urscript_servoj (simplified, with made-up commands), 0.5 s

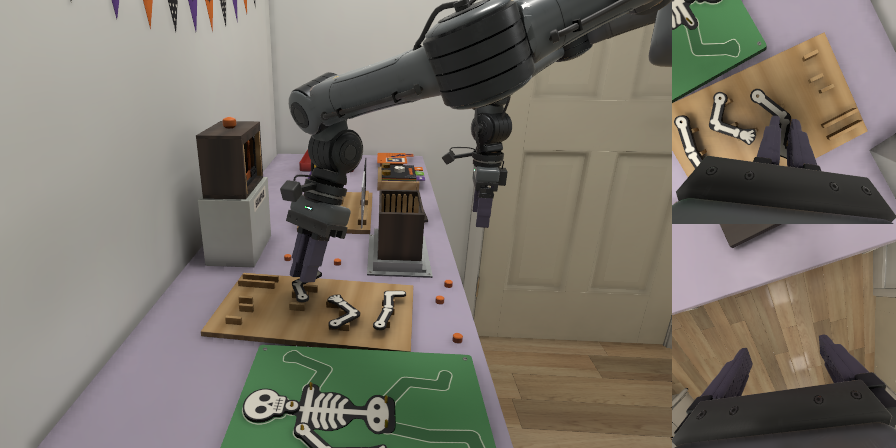R joints 71 4 -108 82 -67 -16 -47, 391 27 23, 0 1 -100, 57 -82 -1, 94. L joints 30 67 -45 84 -77 -40 7, 405 574 65, 1 36 -93, 100 0 1, 15. Torso joints 574. Base. Camera -149 1039 441, 66 -65 -37, -70 -71 -1
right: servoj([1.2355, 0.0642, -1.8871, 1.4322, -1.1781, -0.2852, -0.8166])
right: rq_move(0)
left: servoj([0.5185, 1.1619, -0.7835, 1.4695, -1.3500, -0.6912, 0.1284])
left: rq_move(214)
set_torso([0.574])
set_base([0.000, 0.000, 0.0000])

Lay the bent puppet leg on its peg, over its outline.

left: servoj([0.0716, 1.7482, -0.9931, 1.9831, -0.5373, -0.4965, -0.3294])
left: rq_move(254)
set_base([0.000, 0.000, -0.0001])
